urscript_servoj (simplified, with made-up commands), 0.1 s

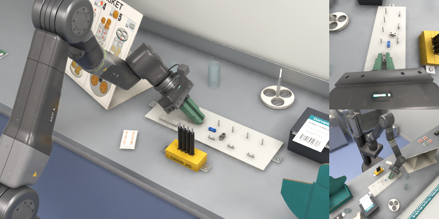R joints 20 48 90 -60 55 -55, 515 -365 24, -16 -69 -71, -97 23 0, 10. Torso joints 422. Camera -609 -530 1062, 73 17 -66, 20 -98 -3
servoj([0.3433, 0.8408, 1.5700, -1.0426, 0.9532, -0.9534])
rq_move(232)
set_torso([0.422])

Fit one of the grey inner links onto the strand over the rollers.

servoj([0.3415, 0.8004, 1.5684, -1.0144, 0.9784, -0.9948])
rq_move(255)
